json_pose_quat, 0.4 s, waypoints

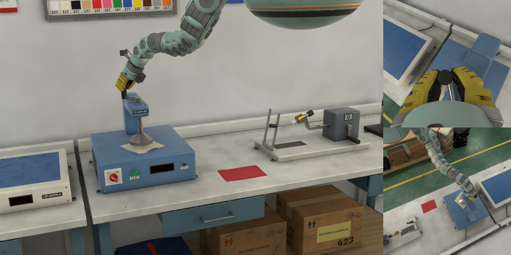R 746 -174 1176, 62 -8 -78, -12 -99 1, 18. Camera -294 1224 1520, 45 -85 -29, -89 -46 -3
{"arm": {"position": [0.746, -0.174, 1.176], "rotation": [0.024, 0.941, -0.055, 0.333], "gripper": 0.018}}

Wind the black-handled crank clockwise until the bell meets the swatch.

{"arm": {"position": [0.710, -0.230, 1.178], "rotation": [0.022, 0.941, -0.053, 0.332], "gripper": 0.003}}
